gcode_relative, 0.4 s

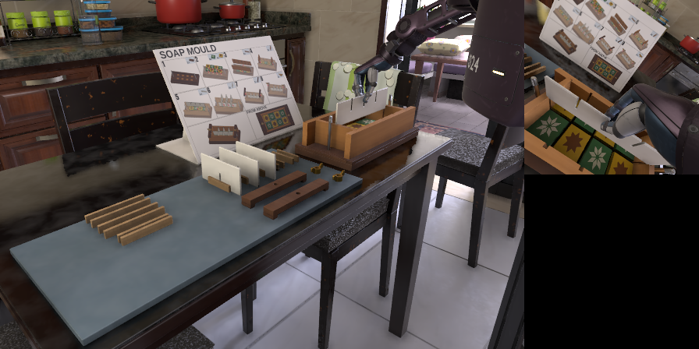R 132 -618 892, 11 18 -98, 76 -65 -4, 2, tips 13 29 105, 18 43 106, 3 45 105, -10 42 102, -23 42 92. Base. Camera 349 471 1166, 4 -91 -42, -100 -4 -1

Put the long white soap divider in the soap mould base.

G91 G1 X-0.8 Y0.0 Z-10.3 A-0.4 B0.1 C0.0 S0.0
M100 (thumb) 3.6 22.5 -11.9
M100 (index) -1.0 -13.4 -5.8
M100 (middle) 1.0 -6.0 -3.0
M100 (ring) -0.1 -2.3 -0.7
